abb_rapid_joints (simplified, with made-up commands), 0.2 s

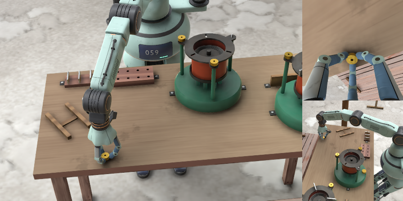R joints 18 71 34 2 68 -52, 647 -224 16, -1 0 -100, 83 55 -1, 22, tips 0 -20 146, 15 9 146, -17 10 146. Torso joints 278. Base. Camera 1838 -93 1289, -75 2 -66, 8 100 -5
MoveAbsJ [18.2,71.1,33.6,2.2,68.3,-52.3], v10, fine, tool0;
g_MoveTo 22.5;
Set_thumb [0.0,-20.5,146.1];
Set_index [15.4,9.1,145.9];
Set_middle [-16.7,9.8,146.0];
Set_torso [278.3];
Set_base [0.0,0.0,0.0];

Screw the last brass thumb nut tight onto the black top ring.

MoveAbsJ [18.3,68.8,34.9,2.2,69.2,-54.9], v100, fine, tool0;
g_MoveTo 7.5;
Set_thumb [0.0,-9.7,141.6];
Set_index [3.5,1.4,139.0];
Set_middle [-3.4,2.0,139.2];
